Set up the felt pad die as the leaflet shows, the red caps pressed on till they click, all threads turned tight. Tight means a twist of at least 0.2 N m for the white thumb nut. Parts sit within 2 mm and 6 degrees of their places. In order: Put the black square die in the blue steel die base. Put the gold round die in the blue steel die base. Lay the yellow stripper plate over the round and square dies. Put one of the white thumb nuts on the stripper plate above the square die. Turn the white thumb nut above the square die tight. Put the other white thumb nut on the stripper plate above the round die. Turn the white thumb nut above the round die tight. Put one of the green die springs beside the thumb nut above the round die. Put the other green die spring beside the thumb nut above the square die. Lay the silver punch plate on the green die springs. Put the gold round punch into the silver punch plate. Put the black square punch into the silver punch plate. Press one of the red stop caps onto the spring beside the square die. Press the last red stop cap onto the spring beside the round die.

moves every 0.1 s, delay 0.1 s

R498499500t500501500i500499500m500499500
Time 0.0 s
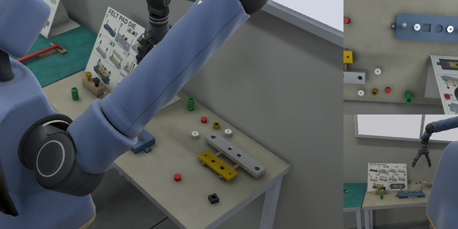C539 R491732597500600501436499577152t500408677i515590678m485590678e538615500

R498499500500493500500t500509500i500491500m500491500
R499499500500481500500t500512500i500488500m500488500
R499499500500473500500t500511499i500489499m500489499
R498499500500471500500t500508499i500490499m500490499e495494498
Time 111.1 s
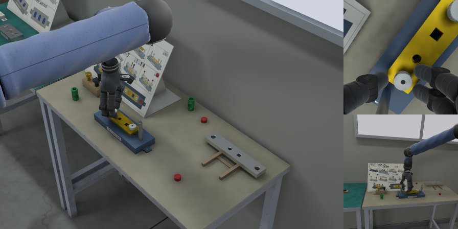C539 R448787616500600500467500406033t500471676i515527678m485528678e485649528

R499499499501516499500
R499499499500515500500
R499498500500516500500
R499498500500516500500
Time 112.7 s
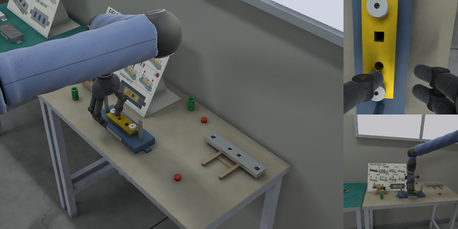C539 R442787604501600500423501437037t500468677i515527678m485528678e490654520

R473498522t500509498
R490499532t500501500
R508499528t500497501e488499517
R521499516t500496501
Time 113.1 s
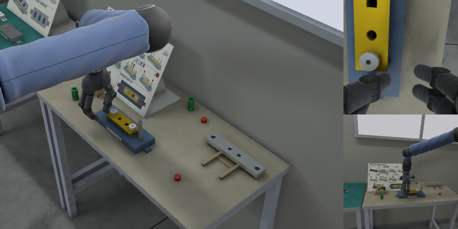C539 R437787615500600500423500436030t500475676i515527678m485528678e484655529

R522498502t500495501
R518499488t500498500
R512498480
R510499473
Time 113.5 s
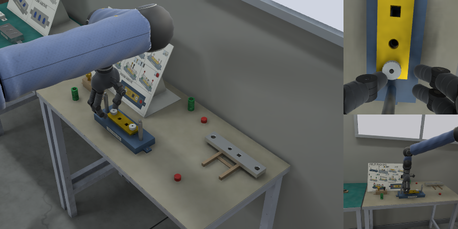C539 R444787614500600501424500435039t500466678i515527678m485528678e487654525

R499500468
R485499471t500510498
R471498486t500512498
R467498505t500509498e488502519
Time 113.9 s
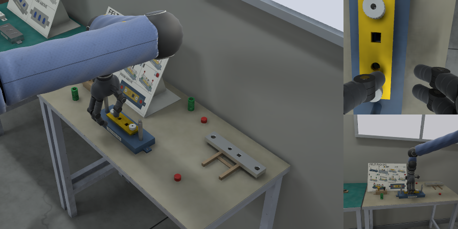C539 R441787603500600501423501436034t500471677i515527678m485528678e491654520

R477499524t500502500
R494499535t500498500
R512498532t500497501
R522499519
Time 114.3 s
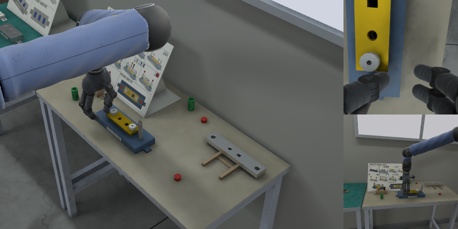C539 R437787615500600500423500436032t500473676i515527678m485528678e484655529

R521498501t500498500
R516498486t500499500
R510498477
R507499473
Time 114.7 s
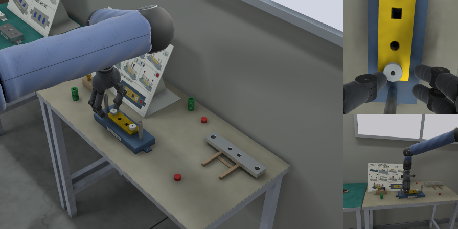C539 R445787613500600501424500436039t500466678i515527678m485528678e488654525

R496499471t500506499e511499485
R485499472t500511498e506498492
R471498486t500513497e498502505
R466498504t500512497
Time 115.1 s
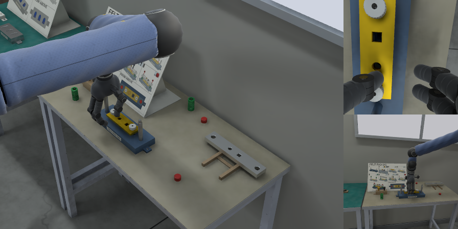C539 R441787604500600501423501436034t500471677i515527678m485528678e490653520

R477500523t500502499
R494498535t500497501
R511499532
R521499520
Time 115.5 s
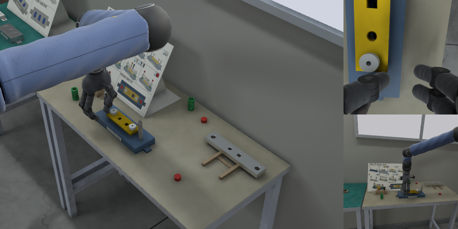C539 R437787615500600500423500436032t500472676i515527678m485528678e484655529

R521497501
R516497486
R511498478e512496484
R507499473e512497483
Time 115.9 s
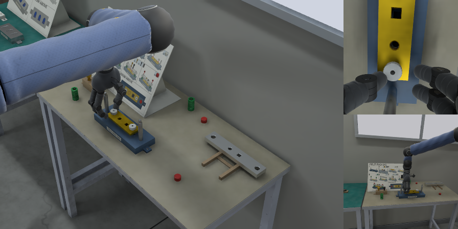C539 R445787613500600501424500435039t500466678i515527678m485528678e487654525

R496499470
R485501471t500510498
R472500486t500513497
R466499504t500511497
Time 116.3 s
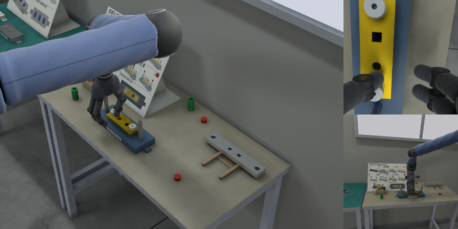C539 R441787603500600501423501436034t500471677i515527678m485528678e490654520

R476499524t500502500
R493499535t500498501
R511499531t500497501e488501517
R522499519e495497507
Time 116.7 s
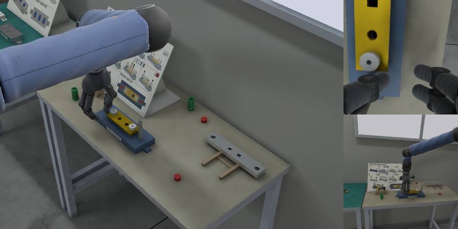C539 R437787615500600500423500436032t500473676i515527678m485528678e484655529

R522497502t500498500e504497495
R516497489501499500500e510500487
R513499491501492499500
R514499500500485499500
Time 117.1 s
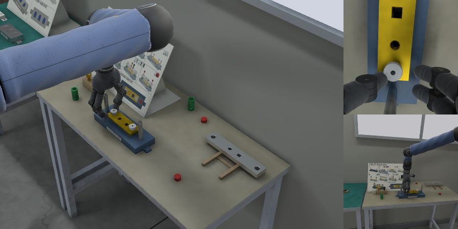C539 R445787615500600501426501432035t500469677i515527678m485528678e486653526

R509500503499482500500
R503499502500481500500
R498498500500480500500
R498498499500480500500
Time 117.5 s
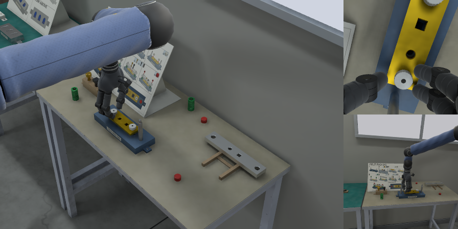C539 R448787616500600500448500415034t500471676i515527678m485528678e486651527

R498498499500481500500
R499498499500482500500
R498498500500489500500
hold
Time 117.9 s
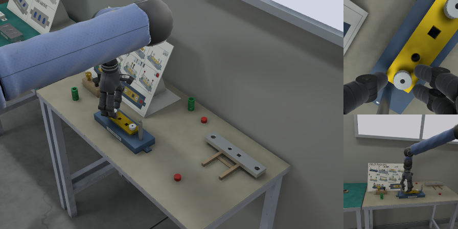C539 R448787616500600500470500405034t500471676i515527678m485528678e485650528

hold
hold
R500499499501507499500e500501500
R500499500501515499500
R500499500500519500500
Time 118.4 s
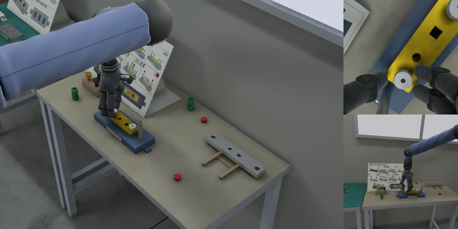C539 R448788616501600501463501407034t500471676i515527678m485528678e486650527

R500498500500520500500
R499499499500520500500
R499498499500519500500
R499498499500519500500
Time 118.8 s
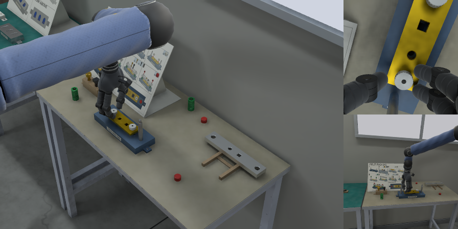C539 R448787616500600501438501421034t500471676i515527678m485528678e486653526

R498498499500518499500
R493499495500511499500
R488498491500504500500
R493497484e505497493
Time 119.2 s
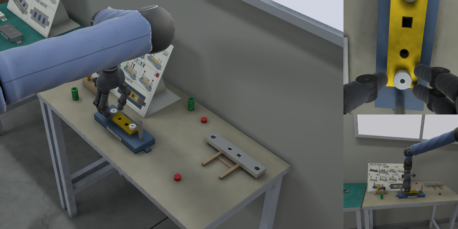C539 R447788614501600500424501435034t500471676i515527678m485528678e487655525

R500497479e509497488
R495499476t500505499
R485500476t500508499
R473498488t500510498
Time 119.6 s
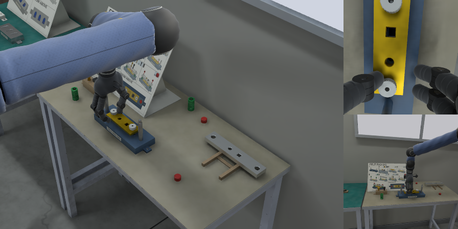C539 R446787607501600501423501436043t500462678i515527678m485528678e491653520

R466499502t500514498
R474499522t500509498
R481498537t500512498
R493498542t500509498e485502522
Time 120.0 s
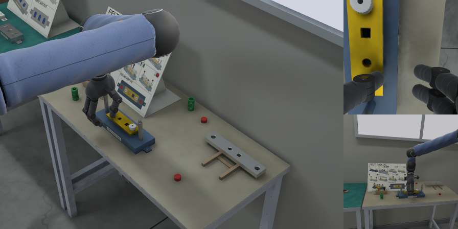C539 R440787605502600499420501440031t500474676i515527678m485528678e486655526

R513500527t500498501e494498510
R522499504t500495501
R521496488t500494501
R515498477t500495501
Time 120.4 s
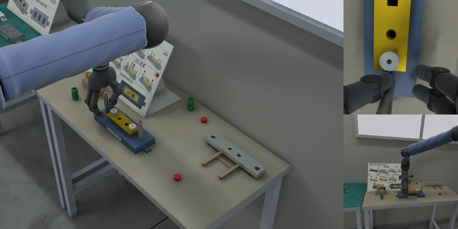C539 R442787616501600500423500436030t500475676i515527678m485528678e486654527

R509499472t500497501
R497500470t500503499
R484500473t500508498
R471500488t500510498
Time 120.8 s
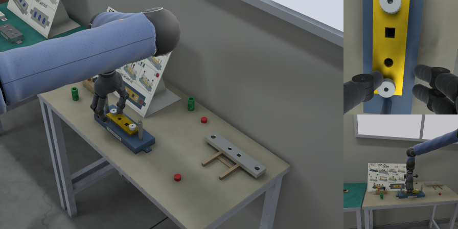C539 R445787606501600501424501436040t500465678i515527678m485528678e491654519

R466499505t500508499e488504519
R477499524t500501500e482502528
R493499535e481500528
R511499531e489503518
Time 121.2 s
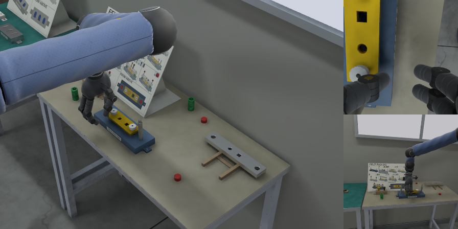C539 R436787610501600500424501435032t500473676i515527678m485528678e485654528

R521498520t500498500
R522498502
R516497487
R511498478
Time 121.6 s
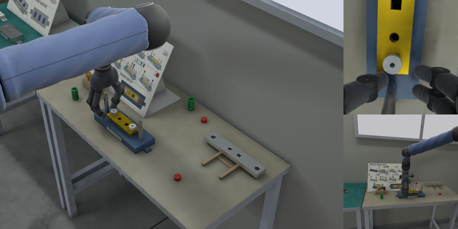C539 R444787616500600500424500436034t500470676i515527678m485528678e486654527

R506499474t500502500
R495499471t500506499
R484499473t500509499
R471499486t500512498e497501505
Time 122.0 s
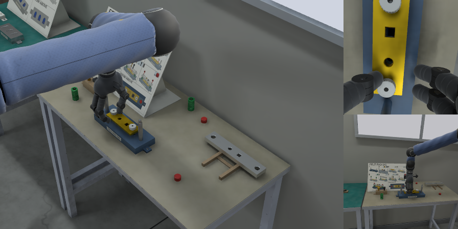C539 R445787606501600501423501436041t500464678i515527678m485528678e491654519

R466499504t500510498
R477499524t500501499
R494500534t500498500
R512498532
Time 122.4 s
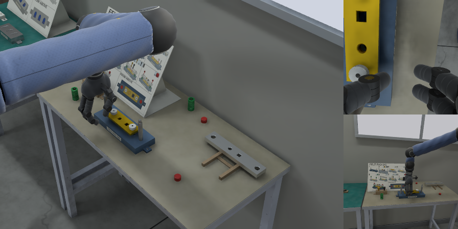C539 R435787610501600500424501435031t500474676i515527678m485528678e485655528

R522498519
R522498501t500498501
R516498486
R510498478t500499500e512497484
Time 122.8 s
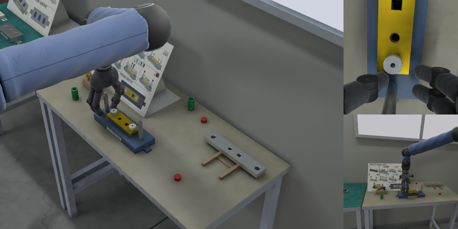C539 R444787616500600500424500436034t500471677i515527678m485528678e486655526

R505499474t500502499
R495499472t500506499
R484499473t500509498
R472499485t500513497
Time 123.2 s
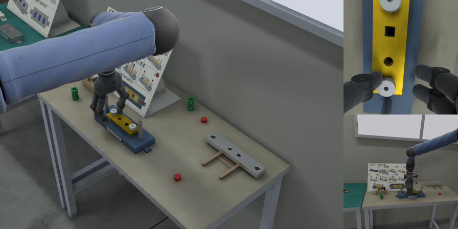C539 R445787606501600501423501436043t500462678i515527678m485528678e491653520

R466499503t500513497
R476499523t500504499
R492499535t500498501
R511499532e487499519
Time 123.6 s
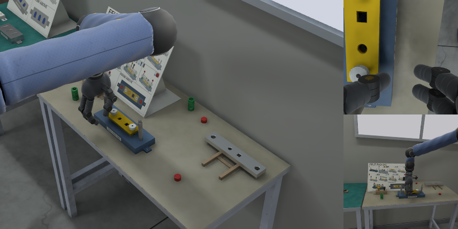C539 R435787610501600500424501435030t500475675i515527678m485528678e485655528

R522499519t500497501e496498508
R522497502
R517498488501499500500
R514498491501492499500
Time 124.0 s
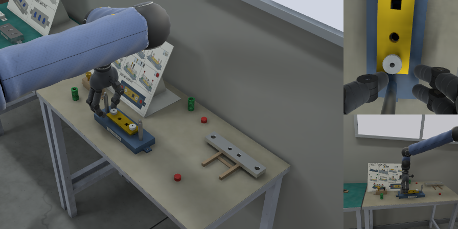C539 R443787616500600500424500435034t500471677i515527678m485528678e486654527

R513500500500485499500
R507500504499481500500
R502500503500480500500
R499498500500480500500
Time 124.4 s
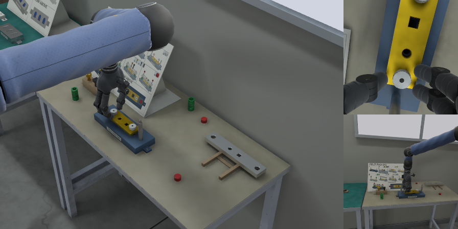C539 R448788616500600500440500420034t500471677i515527678m485528678e486652527

R499498499500481500500
R499498499500481500500e497494504
R498498500500482500500
R498498500500489500500
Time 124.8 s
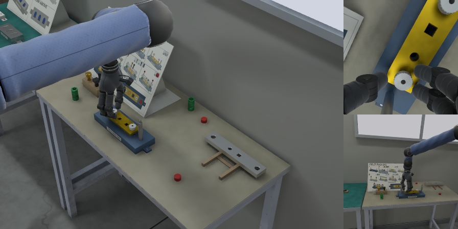C539 R448787616500600500464500407034t500471677i515527678m485528678e485649528

hold
hold
hold
R499498500501506500500
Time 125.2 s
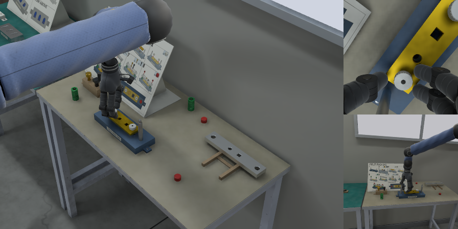C539 R448787616500600500470500405034t500471677i515527678m485528678e485649528

R499498500501512499500
R499498499500515499500
R499499499500516500500
R499499499500516500500
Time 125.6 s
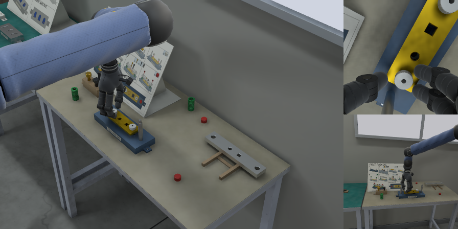C539 R448787616500600501452501412034t500471677i515527678m485528678e486651527

R499498499500516500500
R499498499500516500500
R499498499500516500500
R499499499500515500500e500504502
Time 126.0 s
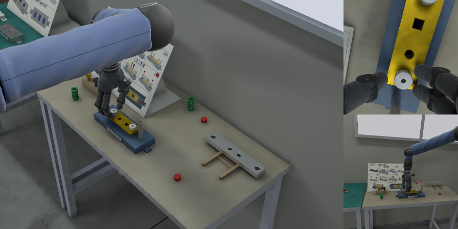C539 R448787616500600501433501426034t500471677i515527678m485528678e487653526

R498499499500514499500
R493498496500509499500
R488498490
R493497484
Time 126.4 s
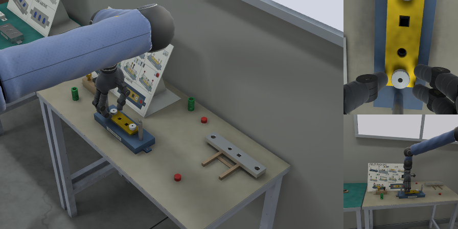C539 R446787614501600500424501436035t500470677i515527678m485528678e487654526

R500498479
R496499475t500506499
R485498477t500508498
R473498489t500510498
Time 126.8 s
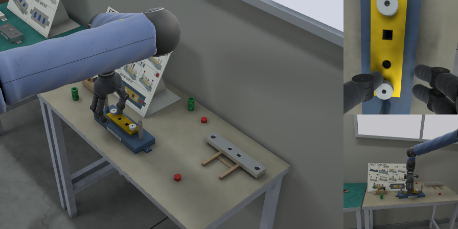C539 R445787605501600501423501436040t500465678i515527678m485528678e491654520

R467498504t500510498
R475499522t500505499e483503526
R490500532t500499500e482501526
R508499528
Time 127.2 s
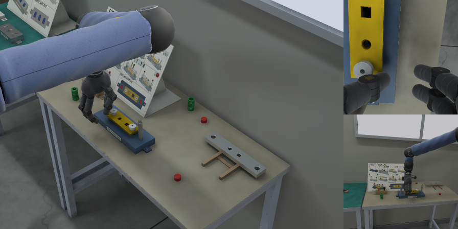C539 R436787612501600500424501435031t500474676i515527678m485528678e485654529

R519498517t500497501
R523496502t500497501
R518498489
R512498480
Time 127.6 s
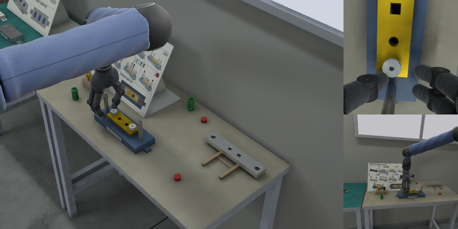C539 R444787615501600500424501435036t500469677i515527678m485528678e486654527

R507499474t500502499
R496499472t500506498
R484499473t500509498
R471499486t500511498e497501505
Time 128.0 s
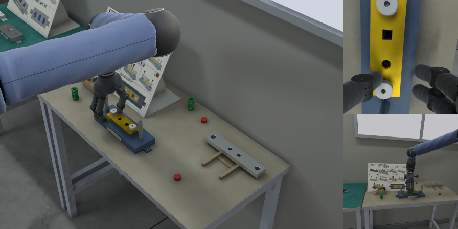C539 R444787605501600501424501436039t500465677i515527678m485528678e491654519

R466499504t500510498
R477499524t500502500
R493500534t500498501
R511498532t500497501
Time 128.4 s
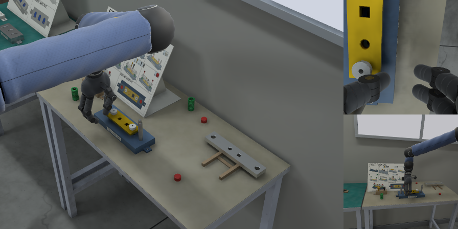C539 R436787612501600500424501435032t500473676i515527678m485528678e485654528

R521498519
R522498502t500498500
R517498486t500499500
R510498477
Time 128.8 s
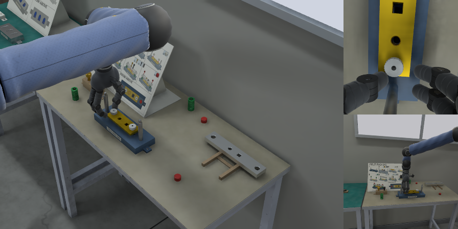C539 R444787615501600500424501435036t500469677i515527678m485528678e486654527

R506498474
R496500472t500506499
R484500473t500510498e506499491
R471499486t500512497
